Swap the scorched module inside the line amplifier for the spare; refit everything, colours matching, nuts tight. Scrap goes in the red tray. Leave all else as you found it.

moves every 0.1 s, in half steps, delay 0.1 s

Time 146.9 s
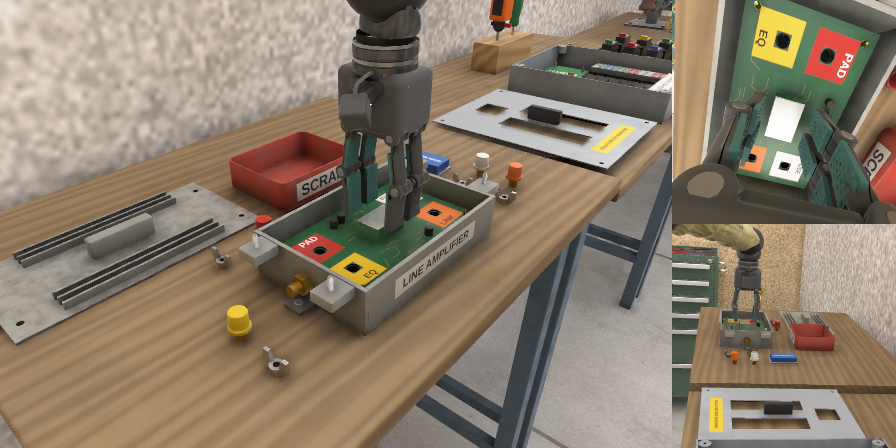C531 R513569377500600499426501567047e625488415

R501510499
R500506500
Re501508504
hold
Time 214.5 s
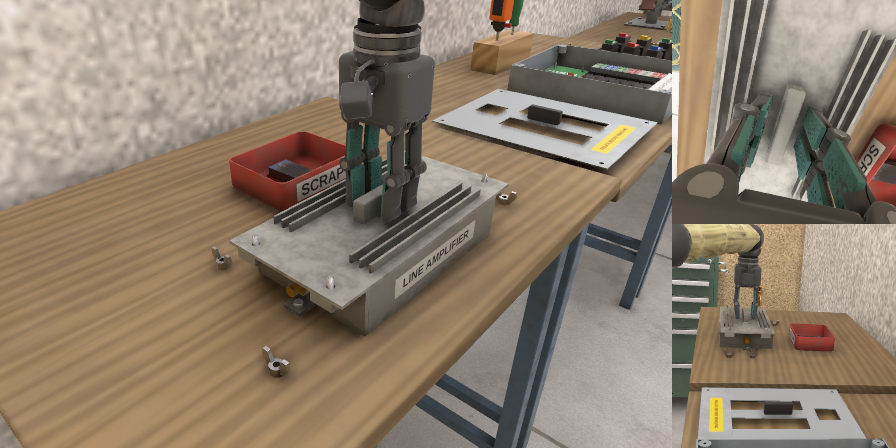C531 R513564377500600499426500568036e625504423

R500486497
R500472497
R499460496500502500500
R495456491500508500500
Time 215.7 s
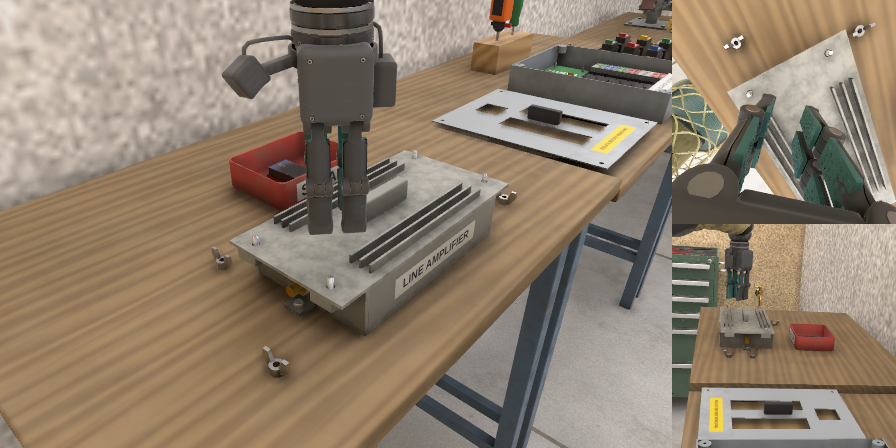C531 R498555349500600500510500599030e601484405

R455522416499582501500e436462440
R463544431499570501500e441478448
R475552455499546501500e456494467
R488552478499524501500e472506488
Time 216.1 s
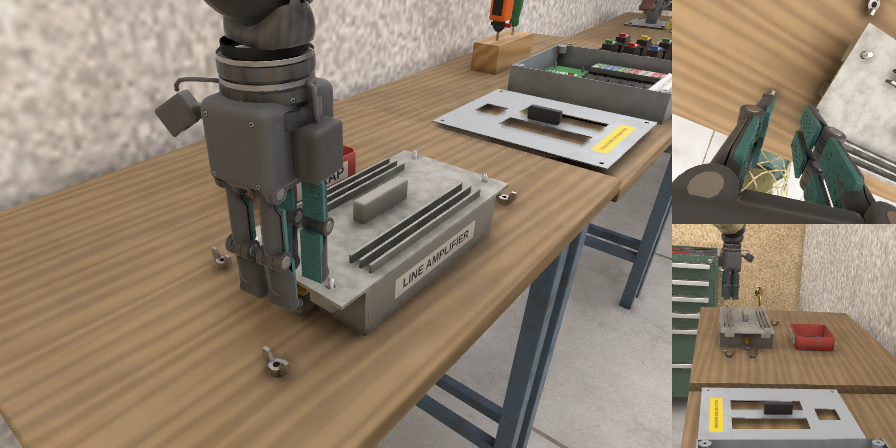C531 R489562333500600500562500578030e588478394

R496538493e486510500
R500522500500502500500e494508503
R500508500
hold
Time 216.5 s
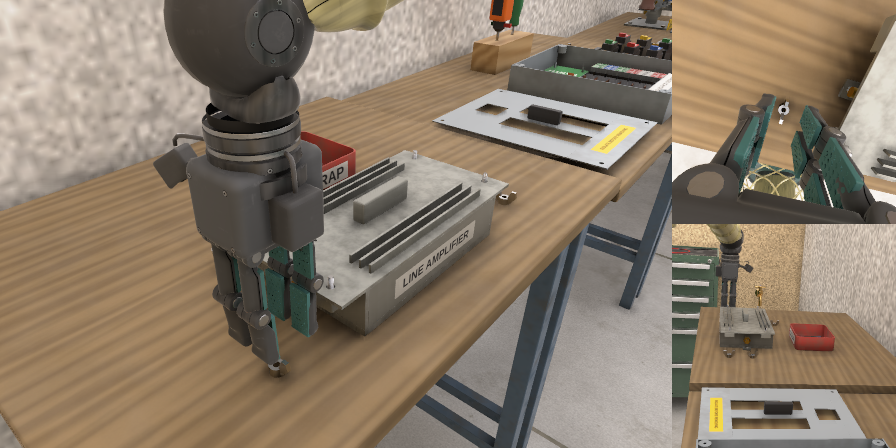C531 R488569331500600499568500574030e585480393

hold
hold
hold
R500510500
R500522500
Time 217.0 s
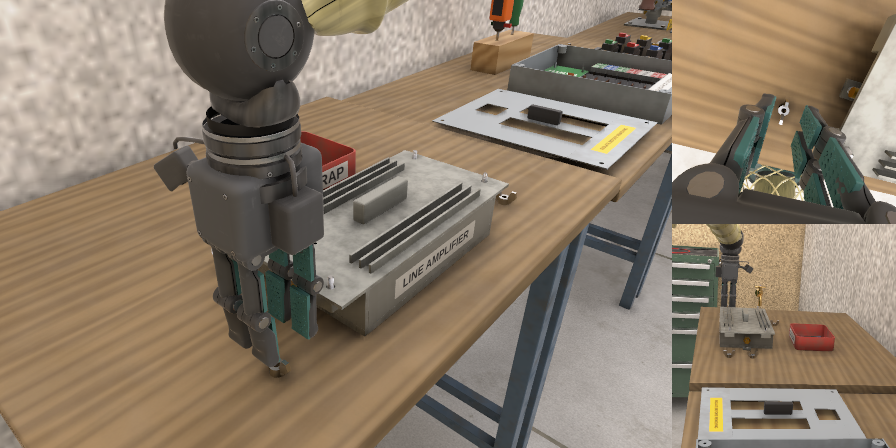C531 R488570331500600499567500574030e585480393

R499528499
R499526499
R501518499
R501512499e497510506
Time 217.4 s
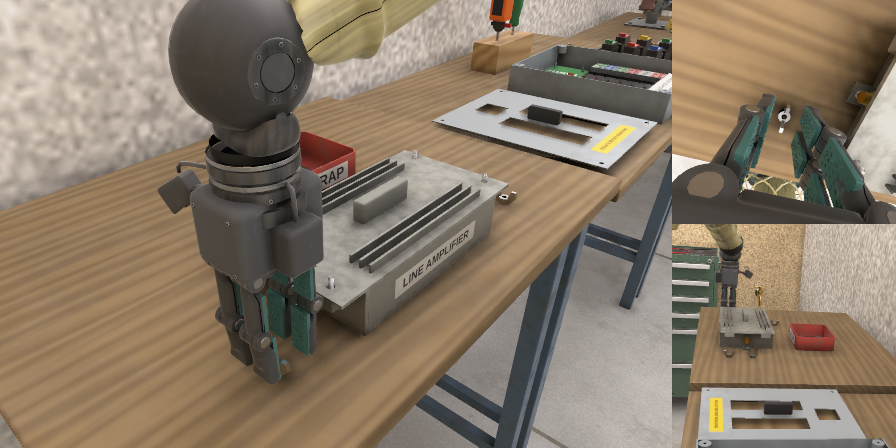C531 R488575331500600499567500574030e584481393

R500508500
hold
hold
R501500499500500500470
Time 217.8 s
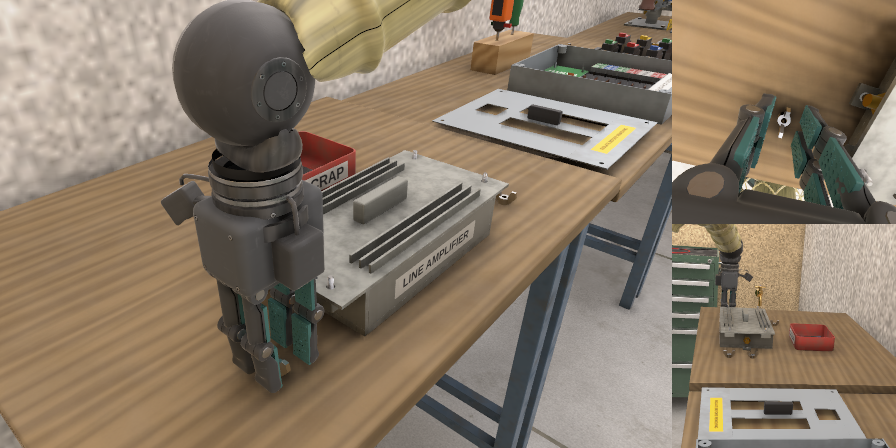C531 R488577331500600499567500574030e583482394

hold
hold
hold
hold
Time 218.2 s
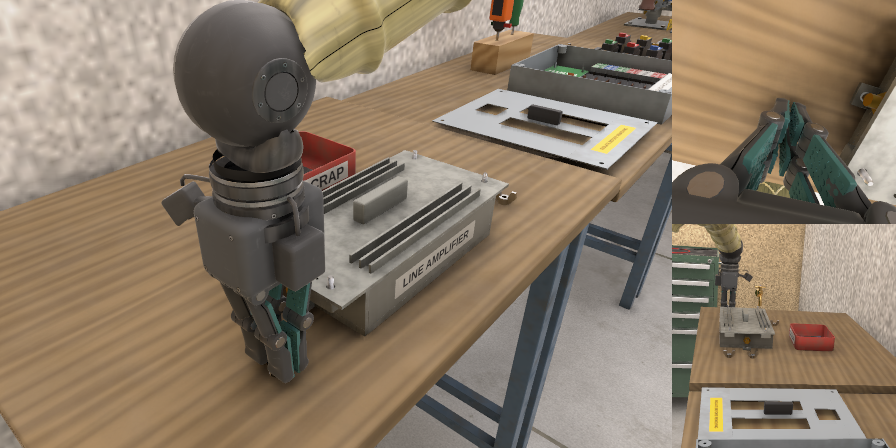C531 R488577331500600499567500574003e583482394

hold
R500484500500490500500
R504466502500476500500
R510442505500450500500e523500516
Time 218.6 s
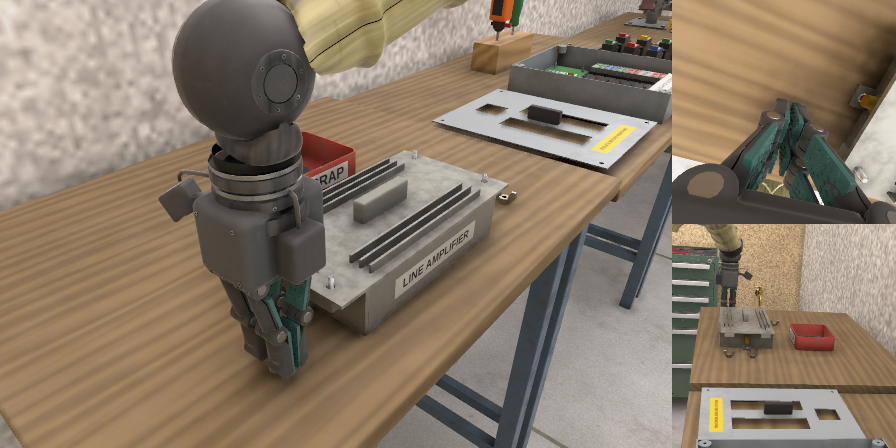C531 R488575331500600499563500578003e584482394

R515424505500426500500e527506524
R517424506500410500500e527510524
R518436508500404500500e522516523
R518460508500402500500e516526526
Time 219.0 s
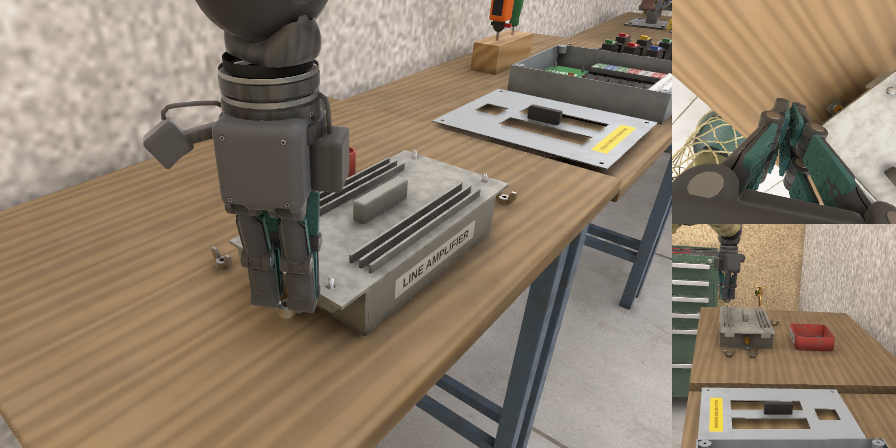C531 R492558333499600499501501600003e591484400

R518482508500398500500e509534527
R518498508501398499500e506538527
R520502506501400499500e505538526
R520500506500398500500e508538526
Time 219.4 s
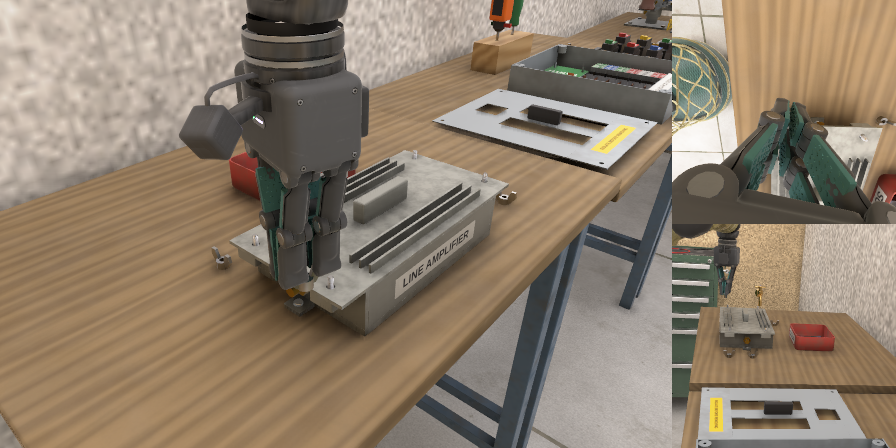C531 R496556334500600499438500579003e593490404

R518498508500400500500e509536524
R520500506500400500500e508534520
R520502506500400500500e506534519
R520500506501400499500e508534520
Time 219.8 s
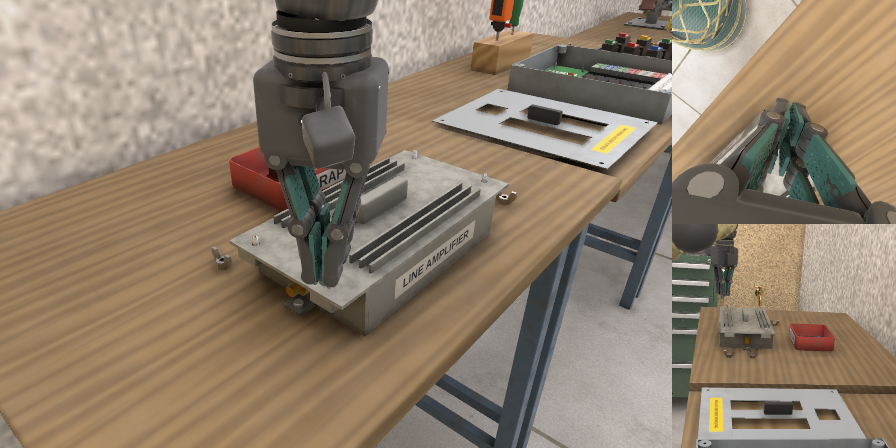C531 R501556336499600499400499504003e595500411

R518500508500400500500e508532517
R518500508499400499500e509532519
R518500508500402500500e509528516
R515500505500418500500e507524513
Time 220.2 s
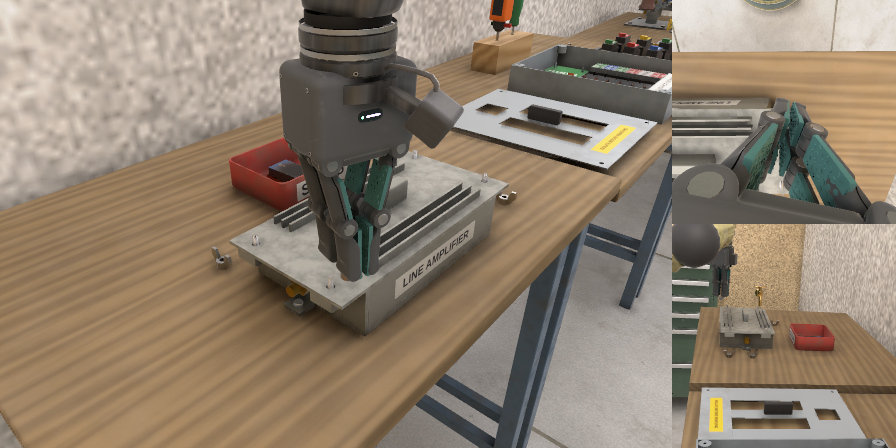C531 R505556338499600499425499434003e597506415

R511500503500440500500e505518509
R507500502501466499500e501510504
R503500500501488499500
hold
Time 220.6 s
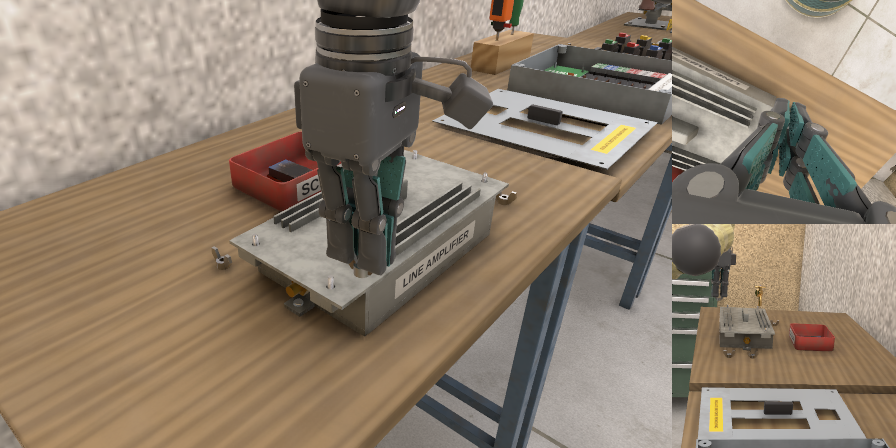C531 R506556339500600500447500415003e598509416

hold
R488502505
R478506512
R473510515
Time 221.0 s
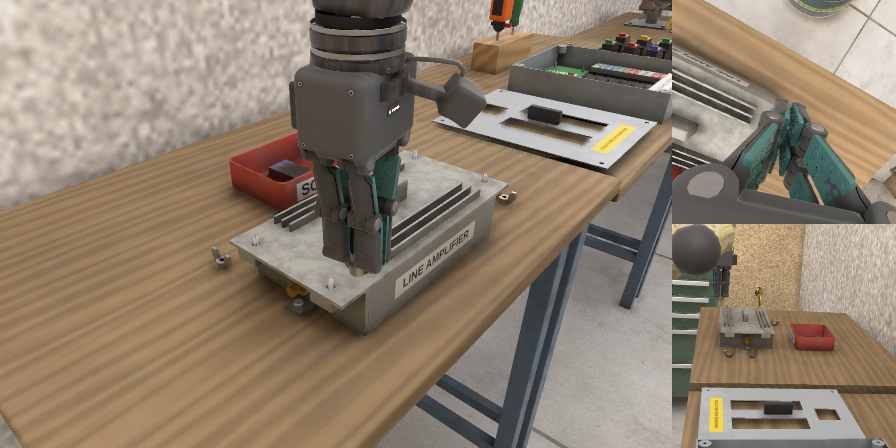C531 R504556340500600500447500415003e597509416

R474510516
R483510511
R490510507
R496512501
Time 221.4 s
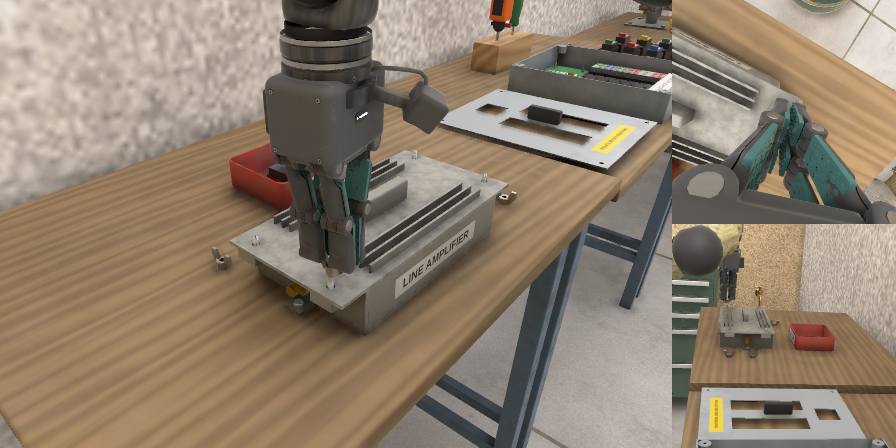C531 R500558343500600499447500415003e595510415

R500514500e498514504
R500514500
R500514500500498500500
R501508499
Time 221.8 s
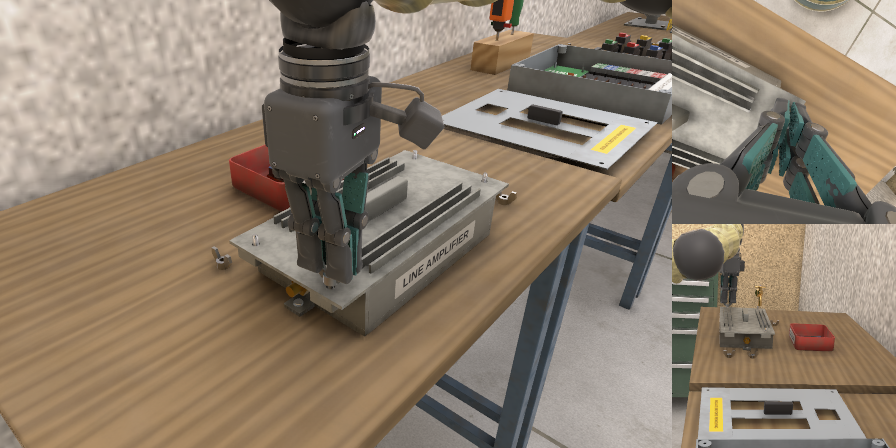C531 R500562343500600500447500415003e595512416

R501504499
hold
hold
R501504499500522500500
R501504499500546500500e504492499
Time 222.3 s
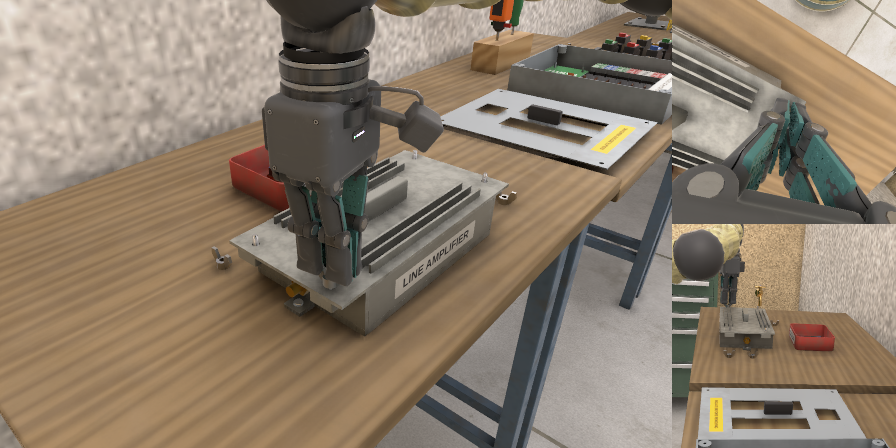C531 R500562343500600500446500416003e595512416

R501504499500570500500
R501504499500590500500e504482496
R500504497500600500500
R500504497500602500500e504476493
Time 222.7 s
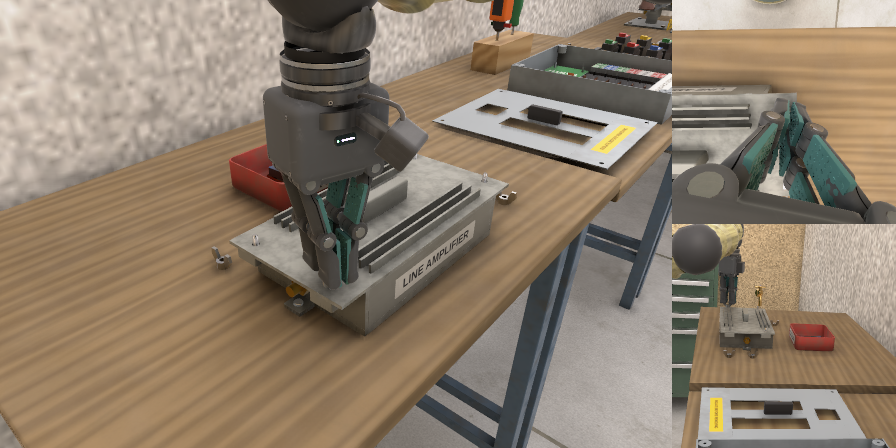C531 R500562343500600499405499468003e596507415

R500504497500600500500
R500504497500602500500e506474492
R500504497500600500500
R499504499499602499500e505472490
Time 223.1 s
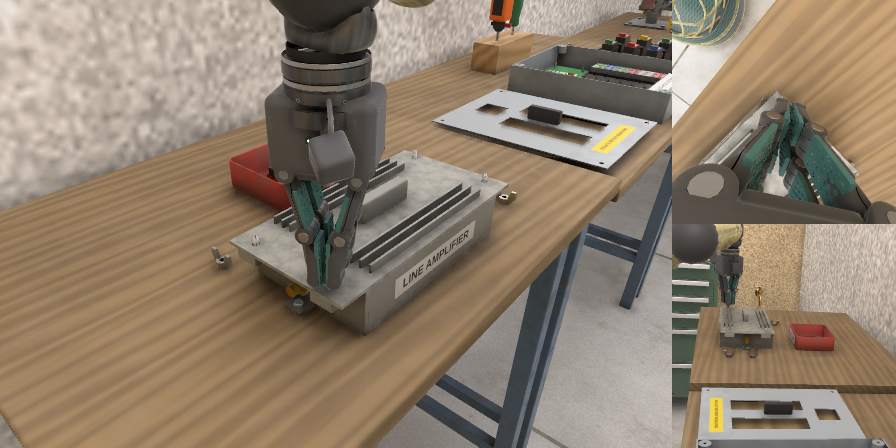C531 R500562343499600499409500542003e598501413

R499504499500602500500
R499504499500600500500e505472487
R499504499500602500500
R499504499500602500500e503470486
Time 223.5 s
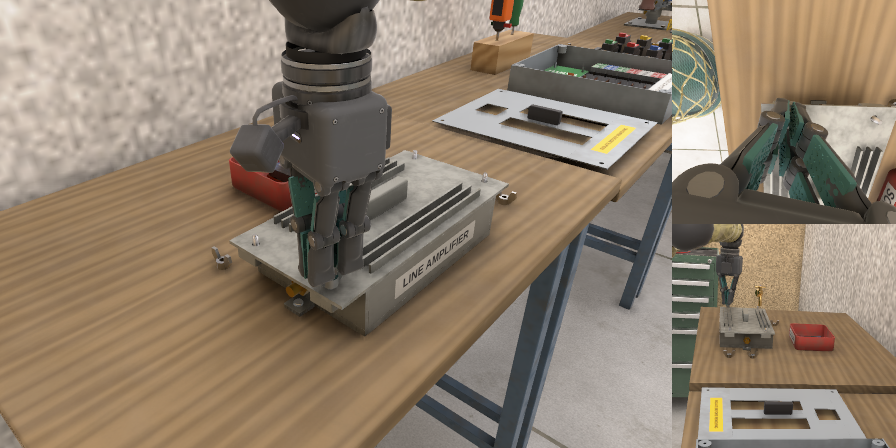C531 R500562343500600499464501593003e599494410

R499504499500600500500
R499504499500600500500e505468485
R497504500500602500500
R497504500500602500500e504466480
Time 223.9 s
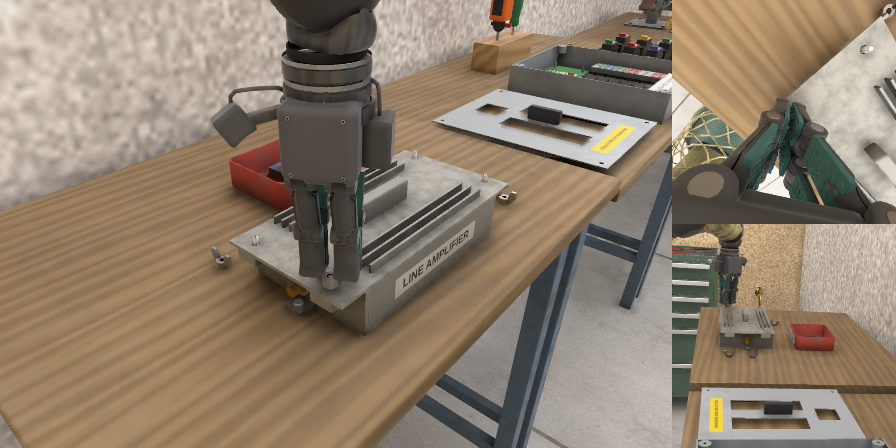C531 R500562343500600499538501593003e600487407

R497504500500600500500
R497504500500600500500e504464477
R497504500500602500500
R499504501500598500500e504462475
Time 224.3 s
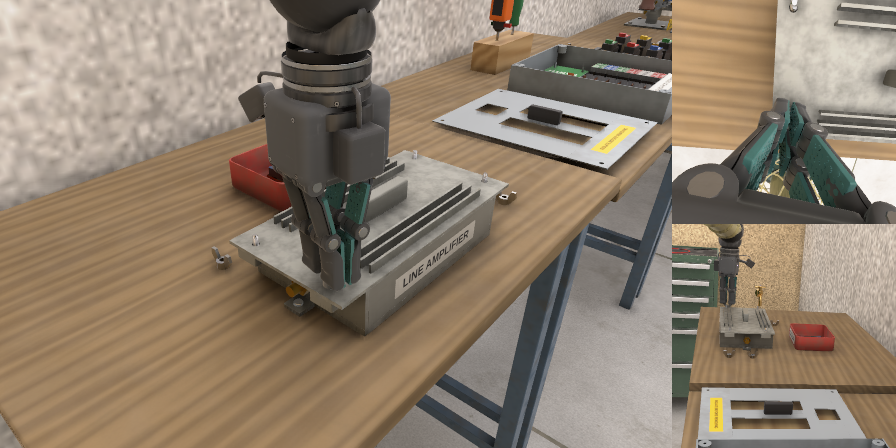C531 R500562342500600499587501549003e601481403

R499504501500580500500
R499504501500554500532e500480486
R499502501500510500500
R499502501500466500500
